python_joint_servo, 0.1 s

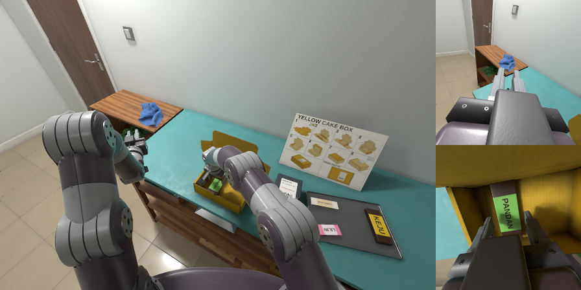R joints -27 57 23 53 -16 40 64, 570 24 867, 20 -9 -98, -44 -90 -1, 65. L joints 17 34 1 126 4 -66 -1, 585 366 1141, 93 35 -9, 35 -94 0, 19. Torso joints 746. Base. Camera 27 5 1626, 72 2 -69, 3 -100 0
right.servo_j([-0.465, 1.000, 0.405, 0.921, -0.271, 0.691, 1.126])
right.gripper.move(0.065)
left.servo_j([0.302, 0.598, 0.023, 2.199, 0.064, -1.159, -0.022])
left.gripper.move(0.019)
torso.move(0.746)
base.move(0.000, 0.000, 0.000)

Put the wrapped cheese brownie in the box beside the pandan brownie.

right.servo_j([-0.427, 0.781, 0.471, 1.095, -0.267, 0.661, 1.072])
left.servo_j([0.300, 0.597, 0.022, 2.199, 0.067, -1.158, -0.023])
